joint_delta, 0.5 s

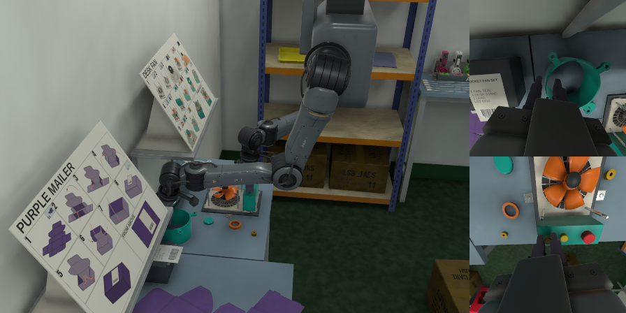R joints -3 4 -50 102 0 -97 41, 275 33 108, 0 0 -100, 16 -99 0, 15. L joints 11 -3 7 81 1 -80 -21, 537 265 90, 20 -5 -98, -24 -97 0, 25. Torso joints 601. Base. Camera 101 1527 1134, 13 -85 -51, -99 -15 0

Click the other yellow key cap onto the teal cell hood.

R501499498489501509501495 L502497509477498522499500 B500500500
